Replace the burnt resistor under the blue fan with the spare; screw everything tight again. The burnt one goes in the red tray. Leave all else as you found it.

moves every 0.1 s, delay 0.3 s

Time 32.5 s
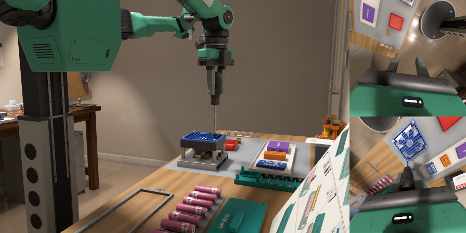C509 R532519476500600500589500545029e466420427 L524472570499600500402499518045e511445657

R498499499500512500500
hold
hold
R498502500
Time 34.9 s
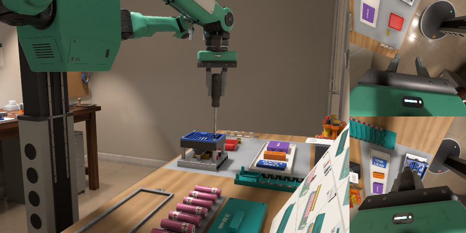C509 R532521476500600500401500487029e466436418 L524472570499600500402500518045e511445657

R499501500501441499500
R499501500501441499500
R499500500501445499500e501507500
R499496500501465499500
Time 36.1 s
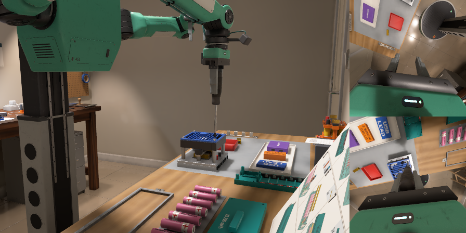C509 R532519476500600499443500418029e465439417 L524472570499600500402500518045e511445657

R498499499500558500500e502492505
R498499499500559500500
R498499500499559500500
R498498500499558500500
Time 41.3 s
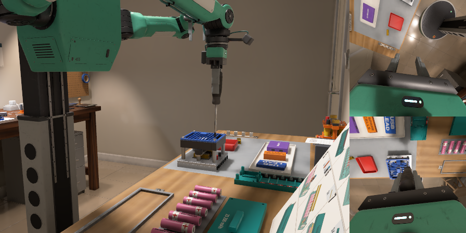C509 R532519476500600500453500412029e465439417 L524472570499600500402499518045e511445657

R497499500500559500500e501493503
R497499500500559500500
R498499499499559500500
R498499499499558500500
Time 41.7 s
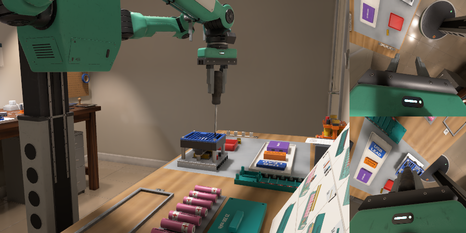C509 R532519476500600500402500480029e465436417 L524472570499600500402499518045e511445657

R499499499500558500500e502491506
R499498500500559500500
R498498500499559501500
R497499500499559501500
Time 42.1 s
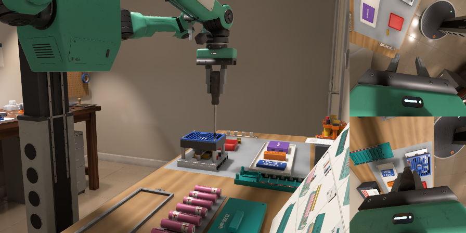C509 R532519476500600500416500554029e465434418 L524472570499600500402499518045e511445657

R498499500499559500500
R499499500499559500500e502488508
R498499500500558500500
R499498500499558500500
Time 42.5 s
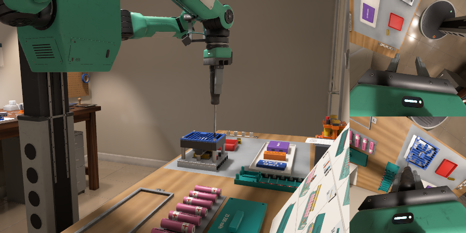C509 R532519476500600500489500599029e466429421 L524472570499600500402499518045e511445657

R498499500499559500500
R499499499499559500500e502487512
R498499499500558501500
R499498500500554500500
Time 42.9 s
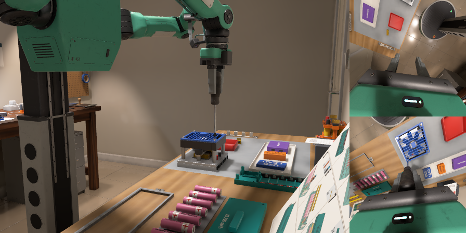C509 R532519477500600500570500572029e466424424 L524472570499600500402499518045e511445657

R499499499499535500500
R498499499
hold
hold
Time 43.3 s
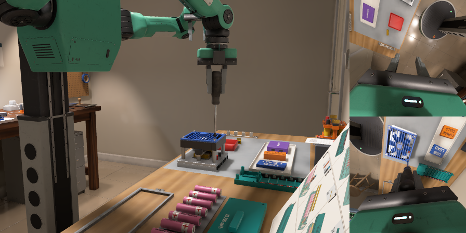C509 R532519477500600500600500495029e467417429 L524472570499600500402499518045e511445657

R498502500
R498505500501496500500
R498505500501476500500
R498503499501454499500
R498502499501444499500
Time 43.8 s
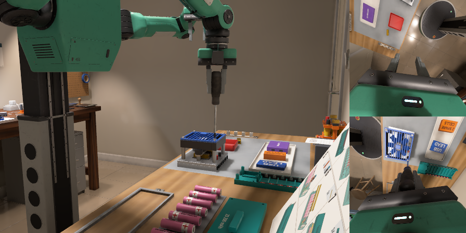C509 R532520477500600500600500495029e467418429 L524472570499600500402499518045e511445657

R498502499501442499500e500515491
R498502499501441500500
R499501500501440500500
R499501499501441499500
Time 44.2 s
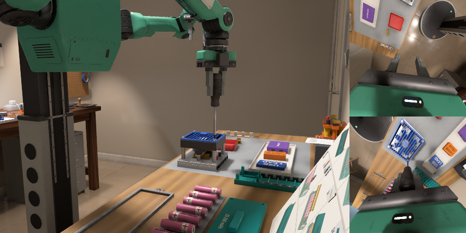C509 R532520477500600500587500549029e467423426 L524472570499600500402500518045e511445657

R498501499502442499500
R498501499502441499500e500513494
R499501500501441499500
R499501500501441499500
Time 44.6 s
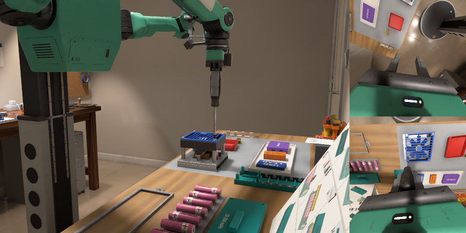C509 R532520476499600499517501599029e466428422 L524472570499600500402499518045e511445657

R499501499502441500500
R499501499502441500500e500513496
R499501500502441499500
R499501500501441499500
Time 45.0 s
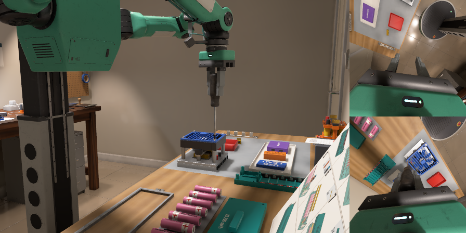C509 R532521476500600499435501576029e466433420 L524472570499600500402499518045e511445657

R499501500501441499500e501509499
R499501500502441500500
R499501500501441500500
R499501500501441499500
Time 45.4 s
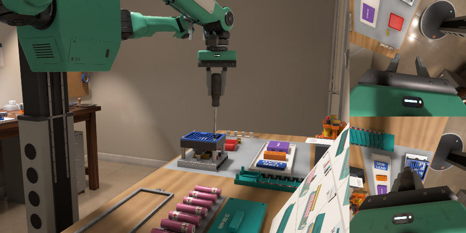C509 R532521476500600499400500497029e466437418 L524472570499600500402499518045e511445657

R498501500502441499500e500508498
R498501500502441499500
R499500501501445499500
R499496501500466500500
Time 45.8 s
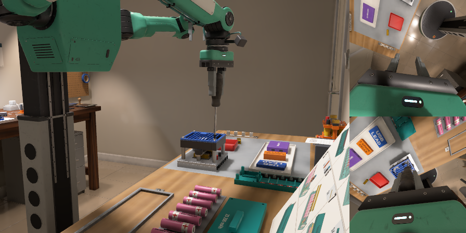C509 R532521476500600499439499421029e466440417 L524472570499600500402499518045e511445657

R499492500500491500500
R498493500500522500500
R497496499500546500500e501492503
R498499499500557500500
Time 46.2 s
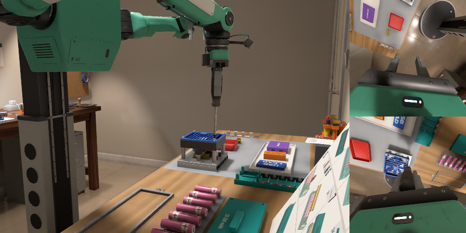C509 R532520476500600500508500400029e465441416 L524472570499600500402499518045e511445657

R499498499500559500500
R499499499499558500500
R498499500499558500500
R497499500500558500500e502493504
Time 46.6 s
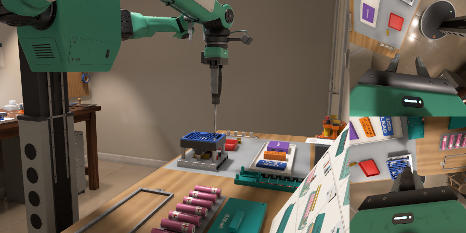C509 R532519476500600500443500418029e465438417 L524472570499600500402499518045e511445657

R497499499500558500500
R498498499500559500500
R498499499500559501500
R499499500499559500500e503492507
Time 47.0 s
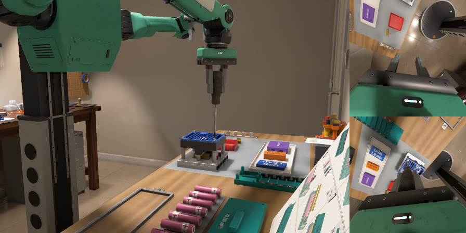C509 R532519476500600500402500480029e465436418 L524472570499600500402499518045e511445657

R499499500499558500500
R498499500499558500500e502489507
R498499500500559500500
R498498500500559500500
